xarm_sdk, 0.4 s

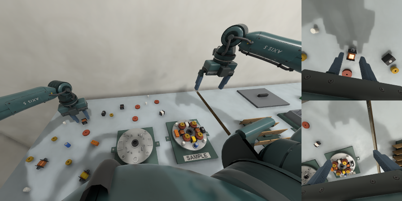R 380 -430 1023, 1 1 -100, -29 -96 -1, 110. L 570 208 839, -1 0 -100, 13 -99 -1, 42. Base. Camera 107 -29 1300, 69 -26 -68, -35 -94 0
right.set_servo_cartesian([380.1, -429.9, 1023.3, -179.4, -0.4, -16.6])
right.set_gripper_position(850)
left.set_servo_cartesian([570.5, 208.0, 839.0, -179.7, 0.4, 7.4])
left.set_gripper_position(327)
base.move(0.0, 0.0, 0.0)

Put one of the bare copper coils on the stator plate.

right.set_servo_cartesian([380.0, -430.1, 1023.2, -179.4, -0.4, -16.6])
left.set_servo_cartesian([570.9, 208.2, 825.3, -179.8, 0.0, 7.6])
left.set_gripper_position(249)
base.move(-0.1, 0.1, 0.0)
